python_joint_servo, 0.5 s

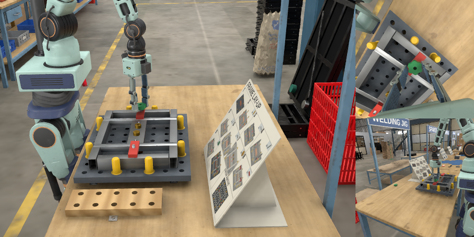R joints 29 22 10 139 -12 19 -152, 325 -104 946, 0 0 -100, 59 80 0, 46. Torso joints 451. Base. Camera 465 -1492 1523, 0 91 -42, 100 -1 -2
arm.servo_j([0.500, 0.391, 0.175, 2.429, -0.206, 0.331, -2.650])
arm.gripper.move(0.046)
torso.move(0.451)
base.move(0.000, 0.000, 0.000)

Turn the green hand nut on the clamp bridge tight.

arm.servo_j([0.448, 0.386, 0.118, 2.431, -0.135, 0.327, -2.462])
arm.gripper.move(0.033)
